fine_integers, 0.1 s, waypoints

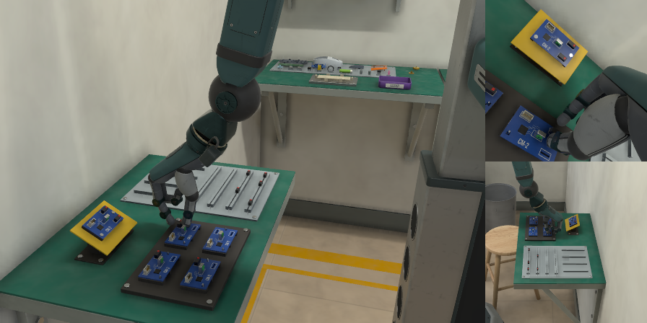R 38 -524 25, 3 8 -100, -11 -99 -8, 5, tips 15 33 125, 15 61 126, 6 44 74. Base. Camera 653 -259 427, -88 -22 -41, -24 97 0
3844,-52389,2526,-30532,1674,-435,463,1470,3278,12468,1537,6118,12558,644,4365,7424,0,0,0

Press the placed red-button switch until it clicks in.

3872,-52053,2959,-30503,1652,-433,477,1467,3209,12414,1509,6131,12680,641,4359,7428,19,0,2
